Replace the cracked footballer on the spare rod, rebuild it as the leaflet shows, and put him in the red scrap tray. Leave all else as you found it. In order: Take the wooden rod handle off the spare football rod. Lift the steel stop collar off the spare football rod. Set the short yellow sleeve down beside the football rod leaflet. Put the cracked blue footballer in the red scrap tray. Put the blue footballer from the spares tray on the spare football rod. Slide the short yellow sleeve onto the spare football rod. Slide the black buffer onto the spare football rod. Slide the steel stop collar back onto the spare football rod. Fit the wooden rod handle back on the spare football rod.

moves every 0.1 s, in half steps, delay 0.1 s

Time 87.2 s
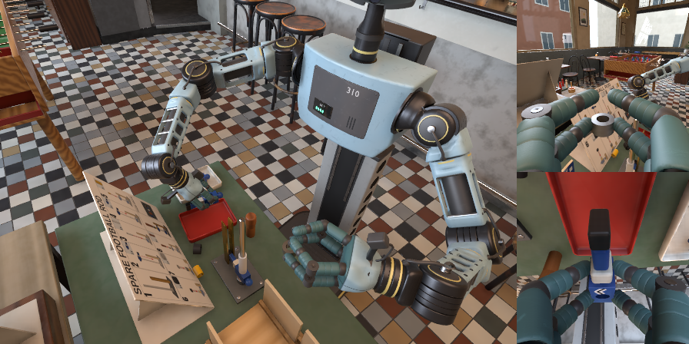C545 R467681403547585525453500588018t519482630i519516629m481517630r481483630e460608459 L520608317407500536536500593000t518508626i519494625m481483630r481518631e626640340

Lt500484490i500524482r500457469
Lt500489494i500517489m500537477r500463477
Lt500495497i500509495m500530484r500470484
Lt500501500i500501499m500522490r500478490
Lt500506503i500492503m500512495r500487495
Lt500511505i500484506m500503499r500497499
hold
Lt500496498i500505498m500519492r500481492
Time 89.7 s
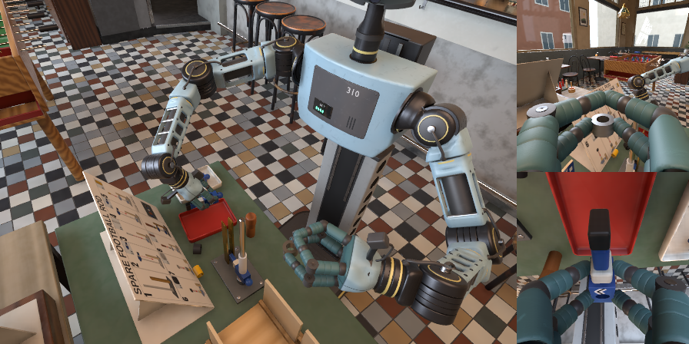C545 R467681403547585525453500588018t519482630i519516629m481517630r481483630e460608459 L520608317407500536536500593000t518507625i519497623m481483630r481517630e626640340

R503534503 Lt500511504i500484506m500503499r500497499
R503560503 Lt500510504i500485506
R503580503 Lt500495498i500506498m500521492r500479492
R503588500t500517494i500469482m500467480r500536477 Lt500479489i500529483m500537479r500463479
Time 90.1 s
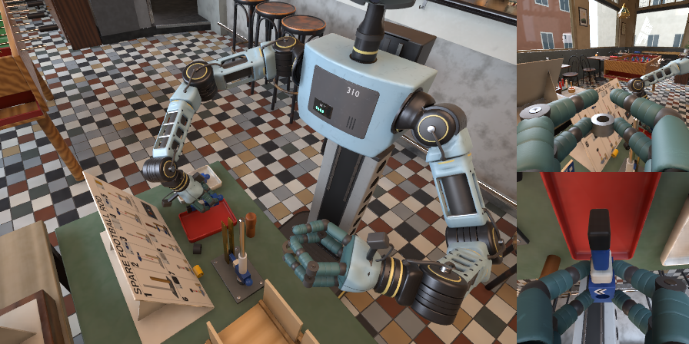C545 R467687403547584525453500588018t519482630i519516629m481517630r481483630e461612457 L520608317407500536536500593017t519517630i519484628m481482631r481519631e626640340

R501586501t500520492i500465478m500463476r500539473 Lt500472483i500537473m500544469r500456469
R501574501t500523490i500462474m500460472r500542469 Lt500482488i500526480m500543469
R503560503t500519492i500468481m500466479r500535477 Lt500489494i500517489m500537477r500463477
R503538503t500507498i500488496m500487495r500513495 Lt500494498i500509495m500530484r500470484
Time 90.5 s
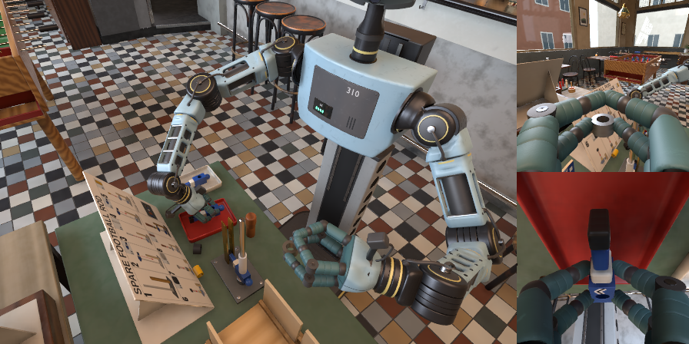C545 R467700403547584525453500588017t519482630i519516629m481516630r481483630e465619453 L520608317407500536536500593000t519506625i519497623m481483630r481517630e626640340

Rt500499500i500501500m500501500r500499500 Lt500500501i500501500m500522491r500478491
Rt500497500i500503500m500503500r500497500 Lt500506503i500492504m500512496r500487496
Rt500496500i500503500m500504500r500497500 Lt500512504i500484506m500503499r500497499
Lt500510504
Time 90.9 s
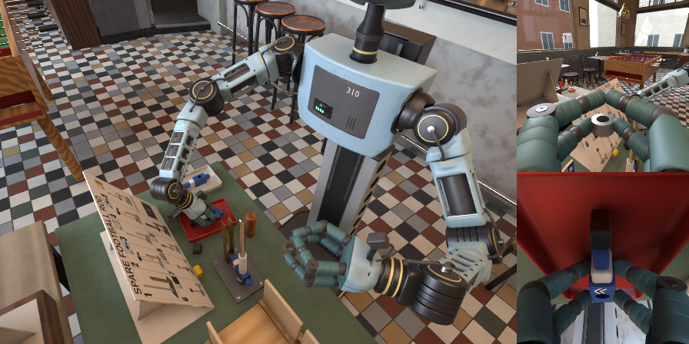C545 R467703403547585525453500588023t519480630i519519630m481519630r481480630e465620452 L520608317407500536536500593001t519510627i519493625m481482631r481518631e626640340

Rt500499500 Lt500494498i500507497m500521491r500479491
Rt500499500i500503500m500502500r500498500 Lt500478488i500529482m500537478r500463478
Rt500498501i500504501m500503501r500497501 Lt500472483i500538473m500544469r500456469
Ri500504501m500503501r500497501 Lt500482488i500526480m500543469
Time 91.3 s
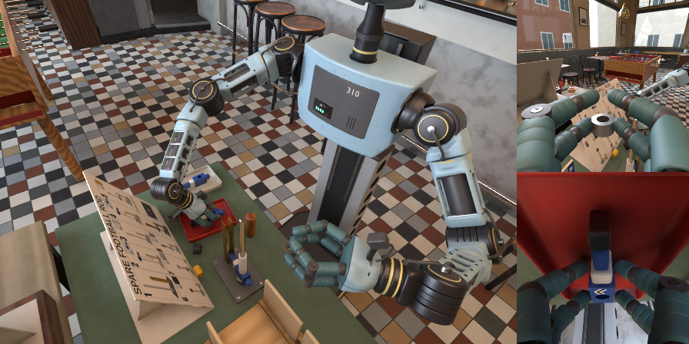C545 R467703403547585525453500588027t519478630i519521630m481522630r481478630e465620452 L520608317407500536536500593000t519506625i519496623m481483630r481517630e626640340

Rt500498501i500503501r500497501 Lt500489494i500517489m500537477r500463477
Lt500495498i500509495m500530484r500470484
Rt500499500 Lt500501500i500501499m500522490r500478490
Rt500499500m500501500 Lt500507503i500492504m500512496r500487496
Lt500512505i500484506m500503499r500497499
Lt500510504
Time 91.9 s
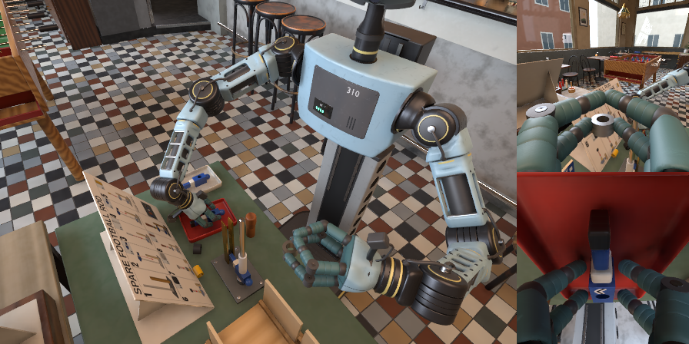C545 R467703403547585525453500588032t519475631i519524631m481524631r481475631e465620452 L520608317407500536536500593002t519511627i519493625m481482631r481518631e626640340

Ri500501500 Lt500493497i500509496m500523490r500477490
Lt500477487i500531480m500538476r500462476
Lt500472483i500537473m500544468r500456468
Ri500501500 Lt500483490i500524482m500543470r500457470
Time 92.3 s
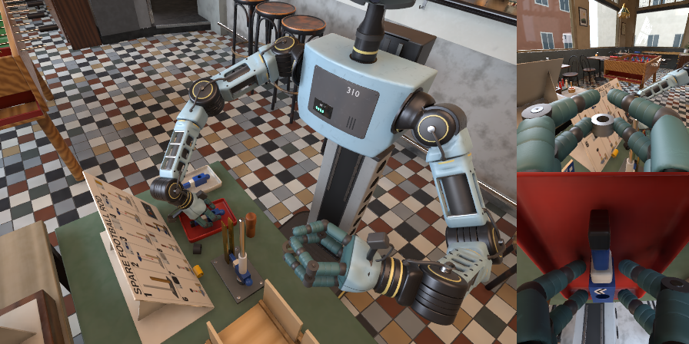C545 R467703403547585525453500588033t519475631i519524631m481525631r481475631e465620452 L520608317407500536536500593000t519507625i519497623m481483630r481517630e626640340

Lt500490495i500515491m500536478r500464478
Ri500501500 Lt500496498i500507496m500528485r500472485
Lt500502501i500498501m500520491r500480491
Lt500508504i500490505m500511497r500490497
Lt500511505i500484507m500503499r500497499
Lt500508504i500487506
Lt500492497i500509496m500521491r500479491
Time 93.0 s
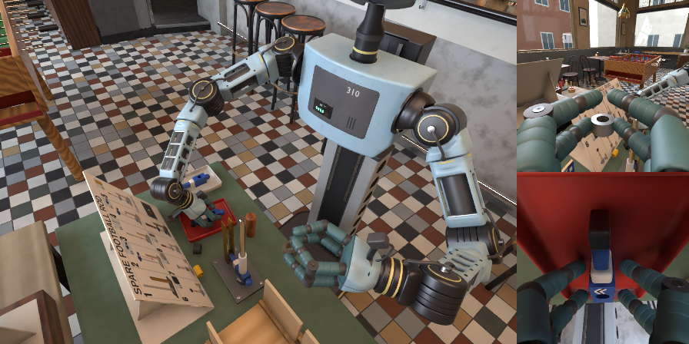C545 R467703403547585525453500588034t519475631i519525631m481525631r481475631e465620452 L520608317407500536536500593013t519516630i519486628m481481631r481519631e626640340

Lt500477488i500530481m500537478r500463478
Lt500473483i500538472m500544469r500456469
Lt500482488i500526480m500543469
Lt500489493i500517488m500537476r500463476
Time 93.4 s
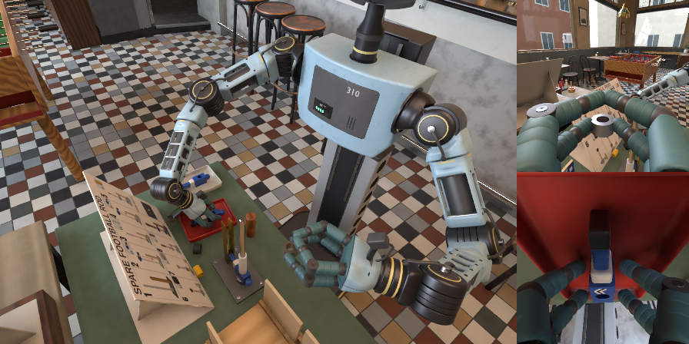C545 R467703403547585525453500588034t519475631i519525631m481525631r481475631e465620452 L520608317407500536536500593000t519507625i519497623m481483630r481517630e626640340

Lt500495497i500509495m500530484r500470484
Lt500501500i500501499m500522490r500479490
Lt500506503i500492504m500513496r500488496
Lt500511505i500484506m500503499r500497499
hold
Lt500494497i500507497m500521491r500479491
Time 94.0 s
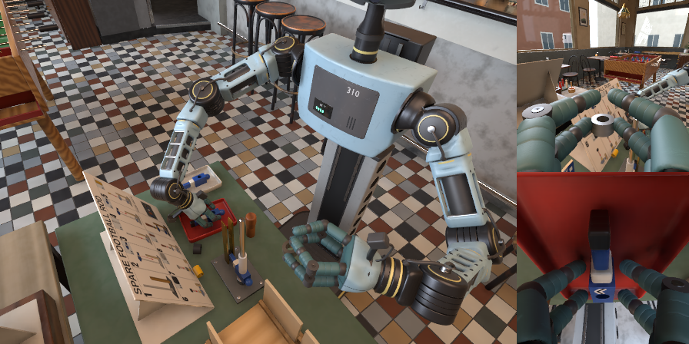C545 R467703403547585525453500588034t519475631i519525631m481525631r481475631e465620452 L520608317407500536536500593015t519516630i519485628m481481631r481519631e626640340

Lt500478488i500529482m500537478r500463478
Lt500473483i500537473m500544468r500456469
Lt500482489i500526481m500543469
Lt500489494i500517489m500538476r500463477
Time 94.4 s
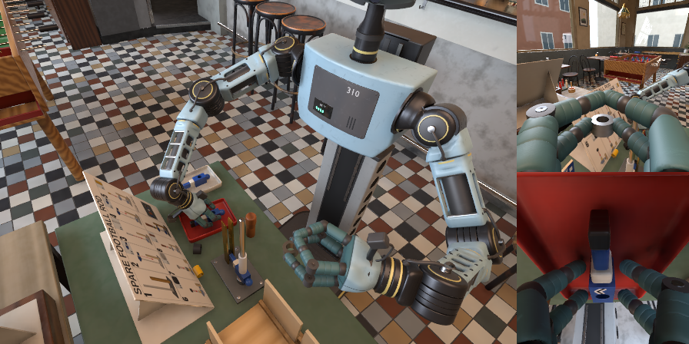C545 R467703403547585525453500588034t519475631i519525631m481525631r481475631e465620452 L520608317407500536536500593000t519507625i519496623m481482630r481517630e626640340

Lt500495498i500509495m500530484r500470484
Lt500501501i500501500m500522490r500479491
Lt500507503i500492504m500513495r500488496
Lt500512504i500484506m500503499r500497499
Lt500510504
Lt500494498i500507497m500521491r500479491
R501494501t500496500i500504500m500504500r500496500 Lt500479489i500528483m500536479r500464479
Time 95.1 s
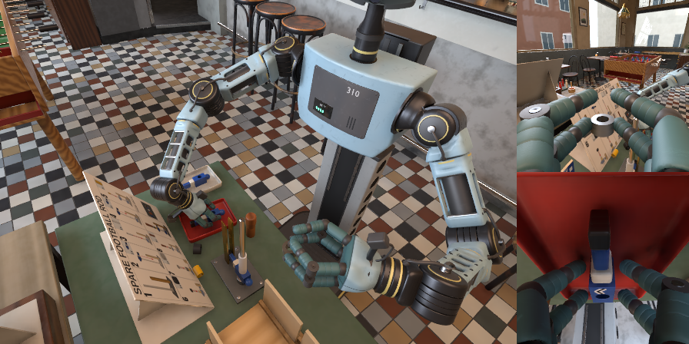C545 R467703403547585525453500588034t519475631i519525631m481525631r481475631e465620452 L520608317407500536536500593018t519518630i519483628m481481631r481519631e626640340

R501478501t500495500 Lt500481491i500526486m500532483r500468483
R500458503r500496500 Lt500494498i500509496m500526488r500475488
R497434508 Lt500502502i500498503m500516494r500484494
R492420521500498500500 Lt500508504i500489506m500507498r500494498
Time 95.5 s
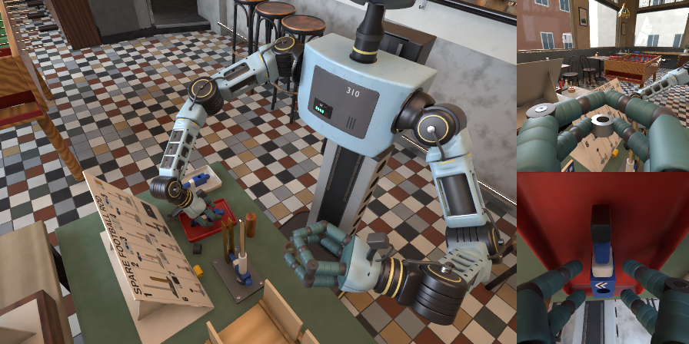C545 R467700403547585525453500588042t519471631i519529631m481528631r481472631e464617454 L520608317407500536536500593000t519507626i519496623m481483630r481518630e626640340

R482424546501494499500t500501500 Lt500510504i500486506m500503499r500497499
R468440572502492496500 Lt500505502i500492503m500507498r500493498
R456464598502492496500e478468574 Lt500497499i500503499m500513496r500487496
R447484615500490497500 Lm500512496r500488496
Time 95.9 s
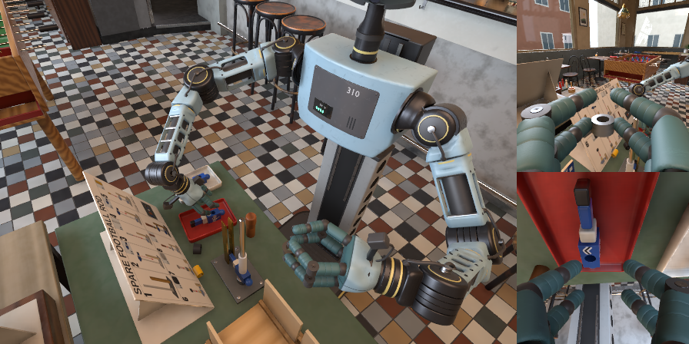C545 R464689410546585526450500587042t519471631i519529631m481529631r481471631e460611464 L520608317407500536536500593014t519515630i519485629m481482631r481519631e626640340

R444500623500490500500 Lm500511496r500489496
R444508626501490501500 Li500502500r500490497
R447512623500492503500 Lm500510497
R451512616501492501500 Lt500500501
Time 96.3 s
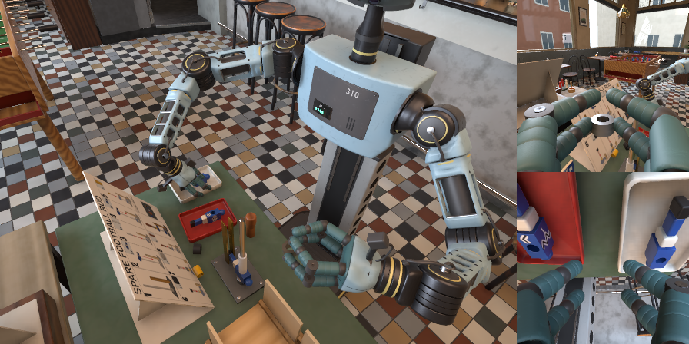C545 R455689428545585528446500584041t519471631i519529631m481529631r481471631e458609477 L520608317407500536536500593004t519511628i519491627m481482631r481518631e626641340

R462508596500492500500 Lr500490497
R472506571 Lm500509497
R484502542
hold
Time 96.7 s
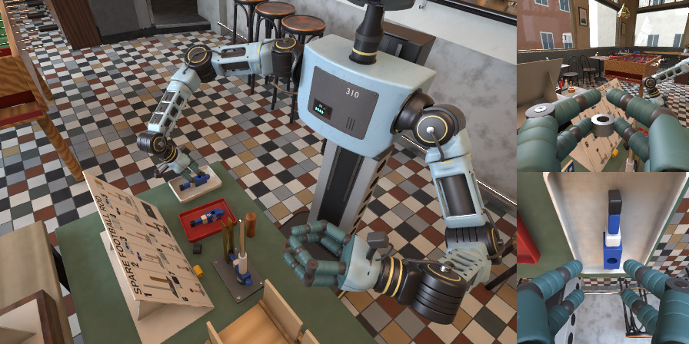C545 R449690442544585530443501582041t519471631i519529631m481529631r481471631e459608485 L520608317407500536536500593004t519511629i519491628m481482631r481518631e626641340

hold
hold
Lr500491497
hold
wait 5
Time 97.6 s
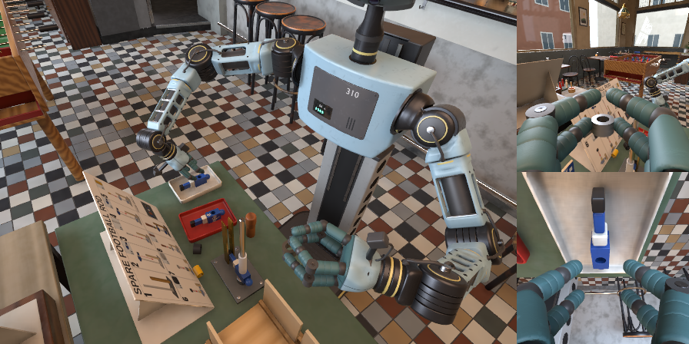C545 R448690444544585530443500582041t519471631i519529631m481529631r481471631e459608486 L520608317407500536536500593004t519511629i519491628m481482631r481519631e626641340

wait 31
R510516502t500502500i500497500m500497500r500503500
R515532505t500508498i500487497m500487497r500513497
R518548505t500505499i500493499m500493499r500507499
R512556505t500517495i500476492m500476492r500524492
R507556502t500499501i500503501m500504501r500497501
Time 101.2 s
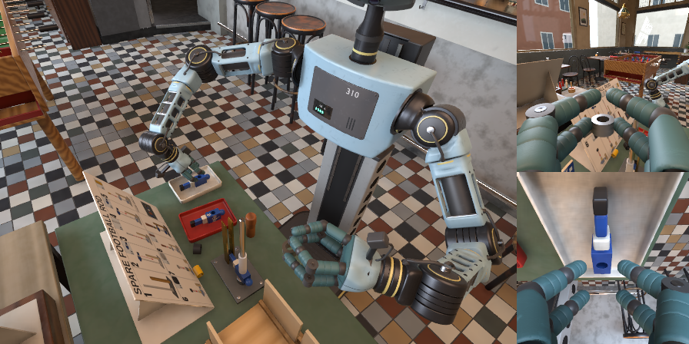C545 R450695444544585530443500582027t519477630i519521630m481520629r481479630e459610484 L520608317407500536536500593004t519511629i519491628m481482631r481519631e626641340

R504552502m500507502
R504542502t500493503i500510503r500488504
Rt500497501i500505502
Ri500502501
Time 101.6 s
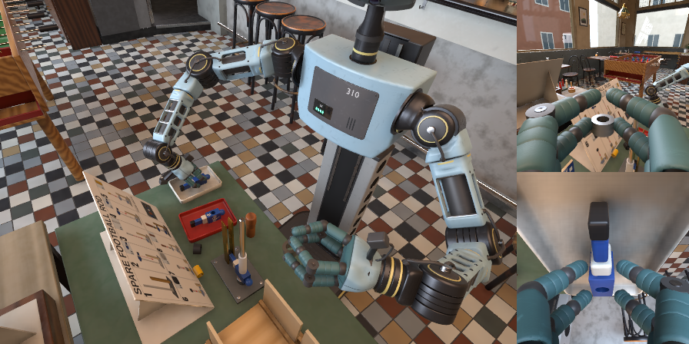C545 R450703444544584530443500582033t519475631i519524631m481523630r481477631e459614482 L520608317407500536536500593004t519511629i519491628m481482631r481519631e626641340

hold
hold
Rt500505500i500495500m500496500r500505500
hold
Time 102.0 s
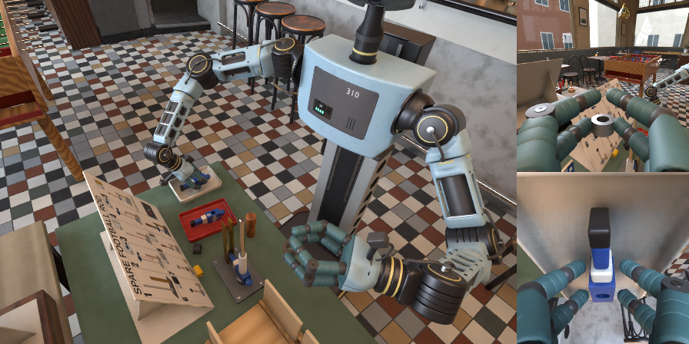C545 R450703444544585530443500582033t518475631i519525631m481524631r481476631e459614482 L520608317407500536536500593004t519511629i519491628m481482631r481519631e626641340

Rt500505500i500495500m500496500r500505500
Rt500505500i500495500m500496500r500505500
Ri500495500m500496500
Rt500501500i500498500m500499500r500502500
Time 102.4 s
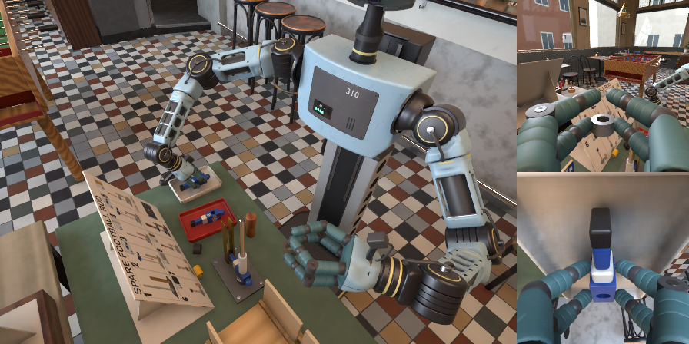C545 R450703444544585530443500582022t518482631i519520631m481520631r481482631e459614482 L520608317407500536536500593004t519511629i519491628m481482631r481519631e626641340

Rt500511495i500481492m500482493r500518492
Rt500521489i500467482m500468483r500533482
Rt500522489i500467481m500467482r500533481
Rt500515494i500476489m500476489r500524489
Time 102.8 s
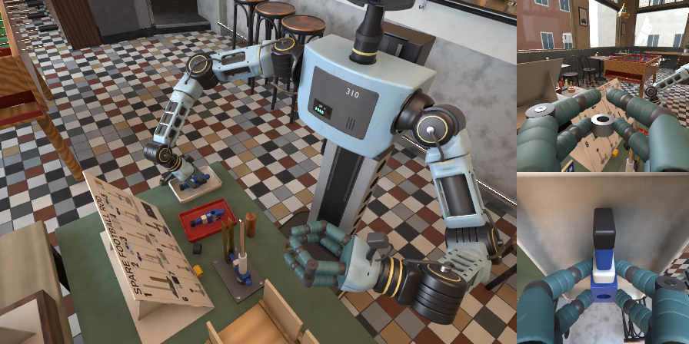C545 R450703444544585530443500582018t518484630i519518631m481518630r481484630e459614482 L520608317407500536536500593004t519511629i519491628m481482631r481519631e626641340

Rt500515494i500474488m500475488r500525488
Ri500474487m500474487r500526487
Rt500516493
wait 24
R501480501
R501458501
R505428493500504500500
R511406479500512500500e495458521
